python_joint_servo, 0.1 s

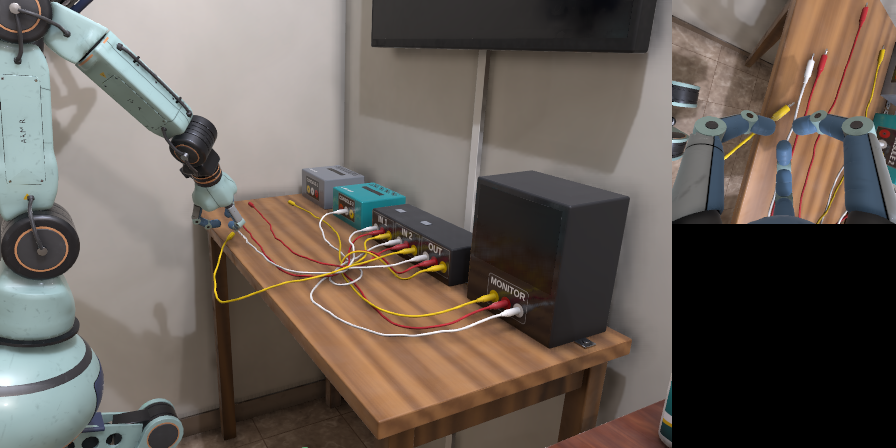R joints -3 -17 140 52 31 -32, 352 125 46, 33 44 -83, 94 -20 27, 23, tips 0 -19 132, 17 9 133, -17 10 133. Torso joints 24. Base. Camera 45 -1046 436, 42 85 -31, 90 -44 1
arm.servo_j([-0.059, -0.299, 2.438, 0.916, 0.543, -0.559])
arm.gripper.move(0.023)
arm.move_thumb(0.000, -0.019, 0.132)
arm.move_index(0.017, 0.009, 0.133)
arm.move_middle(-0.017, 0.010, 0.133)
torso.move(0.024)
base.move(0.000, 0.000, 0.000)

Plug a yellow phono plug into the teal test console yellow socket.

arm.servo_j([-0.064, -0.277, 2.466, 0.986, 0.499, -0.620])
